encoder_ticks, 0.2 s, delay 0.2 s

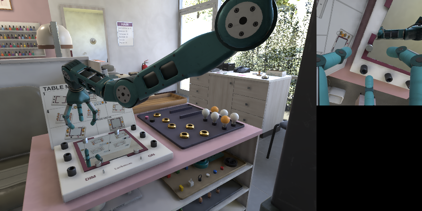R joints -31 55 55 -23 -76 -145, 627 283 123, 0 0 -100, -100 8 0, 76, tips 0 -46 152, 40 23 152, -40 23 152. Torso joints 696. Base. Camera -177 359 427, 82 -48 -30, -51 -86 -2
1693,2668,2670,1788,1183,394,76,0,-46,152,40,23,152,-40,23,152,696,0,0,2048

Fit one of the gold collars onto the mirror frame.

1693,2669,2669,1788,1184,394,126,0,-77,155,67,38,155,-67,38,155,696,0,0,2048
